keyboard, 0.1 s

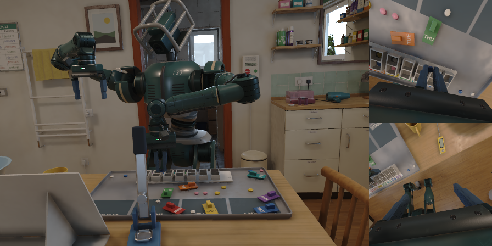R -370 79 1042, 0 100 0, -96 0 29, 110. L -97 325 876, 0 100 -1, -100 0 -6, 14. Base. Camera 1191, -1 19 98, 100 5 0

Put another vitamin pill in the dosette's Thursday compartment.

L> d16 f5 w5 x3
